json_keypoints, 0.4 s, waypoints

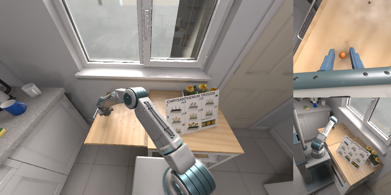R 536 531 -1, 28 19 -94, 57 -82 0, 34. Base. Head 3 46. Camera 4 155 770, 70 3 -72, 5 -100 0
{"arm": {"points": [502.1, 507.5, 111.2, 520.3, 553.1, -1.6, 551.6, 508.5, -1.4]}, "base": [0.0, 0.0, 0.000], "head": [0.049, 0.798]}

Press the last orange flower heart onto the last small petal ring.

{"arm": {"points": [502.2, 507.3, 110.6, 530.2, 539.0, -2.2, 542.0, 522.3, -2.1]}}
